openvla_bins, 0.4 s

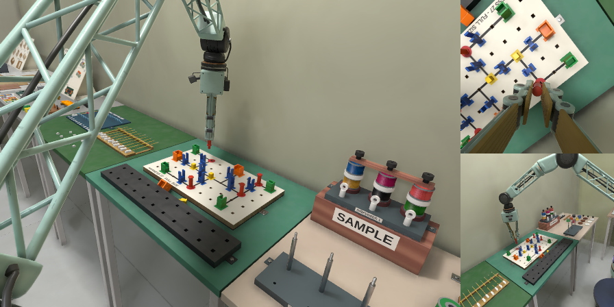R -79 -78 1100, -8 91 41, 0 -41 91, 17. Base. Camera 530, 7 -90 -43

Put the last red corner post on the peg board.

134 131 134 128 126 127 14 128 128 128
